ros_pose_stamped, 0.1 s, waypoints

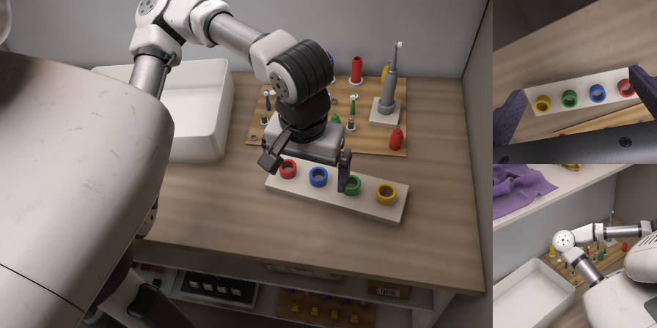R 426 -242 239, 0 0 -100, 0 100 0, 110. Base. Camera 52 -392 800, 51 36 -78, 40 -90 -16
pose: {position: {x: 0.4263, y: -0.2421, z: 0.2391}, orientation: {x: 0.000, y: -1.000, z: 0.000, w: 0.000}}
gripper: {position: 0.1100}
base: {forward: 0.0000, left: 0.0000, turn_left: 0.000}

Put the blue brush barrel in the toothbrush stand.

pose: {position: {x: 0.4401, y: -0.2393, z: 0.2371}, orientation: {x: 0.000, y: -1.000, z: 0.000, w: 0.000}}
gripper: {position: 0.0700}
base: {forward: 0.0006, left: -0.0005, turn_left: 0.001}
